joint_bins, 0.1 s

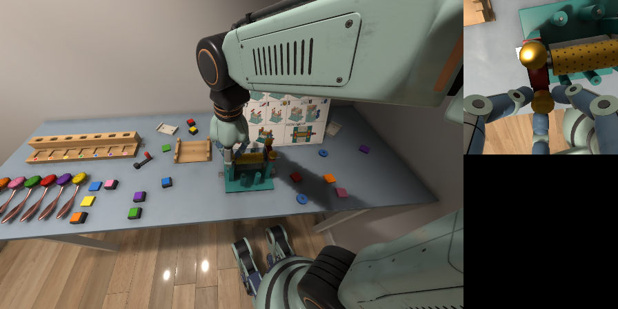R joints -20 -13 111 -5 71 166, 327 100 149, -2 -1 -100, -81 -58 2, 22, tips 0 -17 147, 17 11 147, -17 10 147. Torso joints 72. Base. Camera 76 185 507, 57 -20 -80, -34 -94 0

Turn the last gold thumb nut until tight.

128 128 128 128 128 128 57 128 125 127 130 128 127 126 129 127 128 128 128 128
